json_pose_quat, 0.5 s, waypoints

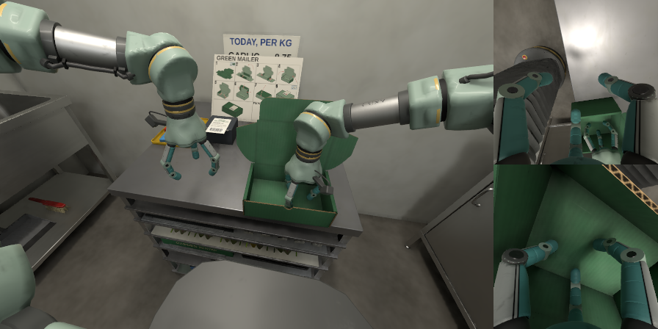R 483 -59 868, -1 0 -100, -5 100 0, 59, tips 0 -39 147, 35 18 147, -30 17 146. L 426 219 984, 1 0 -100, 93 37 1, 80, tips 0 47 147, 42 -24 146, -41 -24 147. Base. Head 11 41. Camera 105 16 1303, 73 15 -66, 20 -98 0
{"right": {"position": [0.483, -0.059, 0.868], "rotation": [0.004, 0.024, -1.000, -0.002], "gripper": 0.059, "thumb": [0.000, -0.039, 0.147], "index": [0.035, 0.018, 0.147], "middle": [-0.030, 0.017, 0.146]}, "left": {"position": [0.426, 0.219, 0.984], "rotation": [0.003, 0.563, 0.826, 0.002], "gripper": 0.080, "thumb": [0.000, 0.047, 0.147], "index": [0.042, -0.024, 0.146], "middle": [-0.041, -0.024, 0.147]}, "base": [0.000, 0.000, 0.000], "head": [0.200, 0.722]}

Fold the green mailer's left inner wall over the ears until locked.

{"right": {"position": [0.539, -0.008, 0.860], "rotation": [0.001, 0.005, -1.000, -0.002], "gripper": 0.064, "thumb": [0.000, -0.038, 0.147], "index": [0.031, 0.026, 0.148], "middle": [-0.037, 0.021, 0.148]}, "left": {"position": [0.444, 0.322, 0.973], "rotation": [0.000, 0.866, 0.499, 0.000], "thumb": [0.000, 0.048, 0.147]}}
